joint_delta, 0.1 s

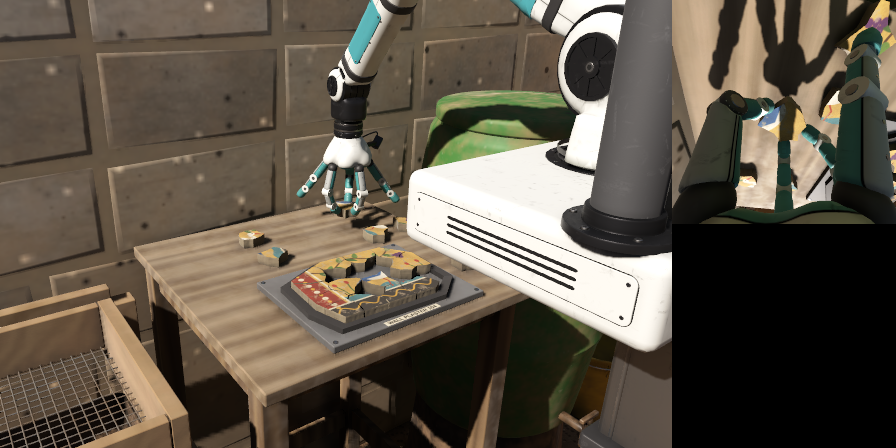R joints 8 57 80 0 43 -147, 679 -81 59, 0 0 -100, -76 66 0, 48, tips 0 -32 147, 103 -33 138, 19 25 147, -19 26 146, -105 -34 136. Torso joints 790. Base. Camera -282 618 488, 76 -53 -37, -57 -82 1

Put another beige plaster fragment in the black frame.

R486452586499463709485t500503499i504499496m498498499r501498500l498499498
